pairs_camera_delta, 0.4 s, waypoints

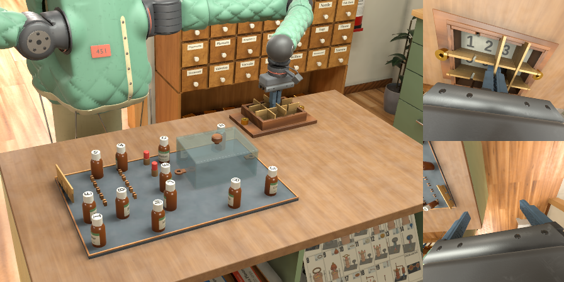R -597 -42 1191, -4 87 50, -83 25 -50, 110. L 210 -114 1840, -3 87 50, -88 21 -42, 3. Base. Camera 861, 4 -87 -50

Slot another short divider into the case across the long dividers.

R: position x=+0 y=+0 z=+0 rotation rx=+0.0 ry=+0.0 rz=+0.1 | L: position x=+0 y=+7 z=+4 rotation rx=+0.0 ry=+0.0 rz=+0.0 grip=+13
